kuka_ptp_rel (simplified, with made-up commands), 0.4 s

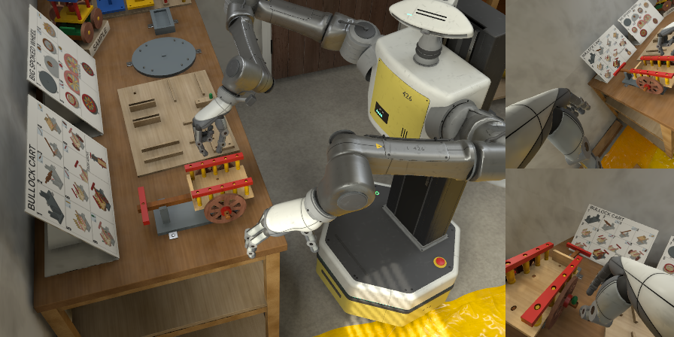R joints 91 68 -83 127 56 -67 105, 648 -141 125, 11 26 -96, 98 -19 6, 11, tips 15 32 134, 16 70 136, 7 47 78, -11 44 71. L joints -52 146 69 78 128 -59 -4, 689 321 293, 0 0 -100, -86 52 0, 104, tips 9 10 133, 25 -112 135, 7 -113 135, -11 -113 131. Torso joints 543. Base. Camera 996 826 1174, -29 -60 -74, -88 47 -3

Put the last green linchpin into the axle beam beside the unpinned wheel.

R: PTP_REL {A1 0.04, A2 14.32, A3 -0.08, A4 3.98, A5 9.10, A6 9.22, A7 -26.29}
R: GRIP(11.0)
R: SET_middle({middle_x 0.1, middle_y -0.1, middle_z 1.1})
L: PTP_REL {A1 -0.14, A2 0.04, A3 0.01, A4 -0.10, A5 0.04, A6 0.05, A7 -0.10}
